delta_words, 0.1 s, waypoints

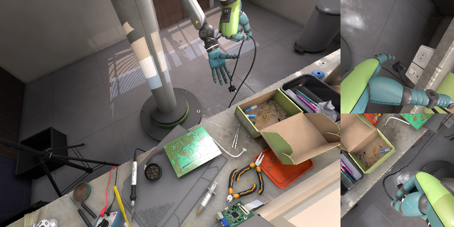R 209 358 511, 70 68 21, -48 67 -56, 0, tips 16 43 124, 17 52 126, 7 45 63, -10 43 56, -22 42 51. L 170 572 546, 16 14 -98, -29 -94 -19, 96, tips 86 14 98, 32 -129 110, 4 -153 102, -21 -130 111, -46 -109 96. Camera 1150, -15 84 52, 98 18 0

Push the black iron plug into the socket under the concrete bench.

R left 1 cw 1t504530485i507469483m500500500r500499500l500500500 L right 14 down 6 near 16 tipright 1t500500500i500500499m500500500r500499500l500499500
